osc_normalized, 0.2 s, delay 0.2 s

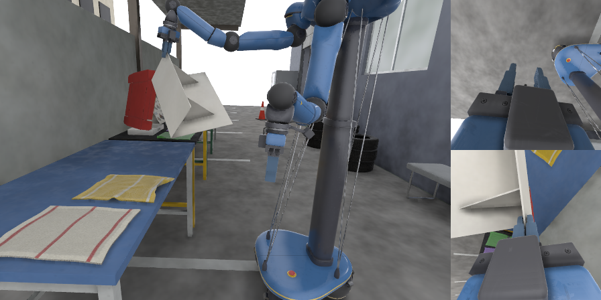R 760 -80 1368, 19 0 -98, 79 60 15, 7. L 336 553 986, 7 7 -99, -23 -97 -9, 40. Base. Camera 488 1200 1232, -3 -97 -26, -100 2 3

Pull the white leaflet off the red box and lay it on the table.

[0.000, 0.000, 0.000, 0.000, 0.000, 0.000, 0.99, 0.000, 0.000, 0.000, 0.000, 0.000, 0.000, 0.14, 0.000, 0.000, 0.000]
